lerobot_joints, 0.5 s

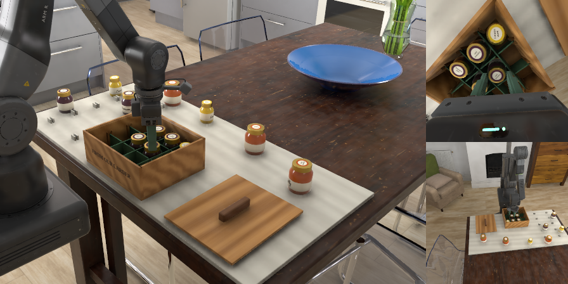R joints -6 33 115 0 33 39, 407 -26 102, 0 0 -100, -55 -84 0, 42. Torso joints 447. Base. Camera -188 -888 697, 59 63 -50, 74 -67 2
{"j1.pos": -6.4, "j2.pos": 32.7, "j3.pos": 114.9, "j4.pos": 0.3, "j5.pos": 32.5, "j6.pos": 39.3, "grip.pos": 39, "t1.pos": 447.0, "forward.pos": 0.0, "left.pos": 0.0, "turn_left.pos": 0.0}

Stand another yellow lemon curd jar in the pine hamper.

{"j1.pos": -9.6, "j2.pos": 35.2, "j3.pos": 101.1, "j4.pos": 0.0, "j5.pos": 43.6, "j6.pos": 47.6, "grip.pos": 43, "t1.pos": 447.0, "forward.pos": 0.2, "left.pos": 0.2, "turn_left.pos": 0.0}
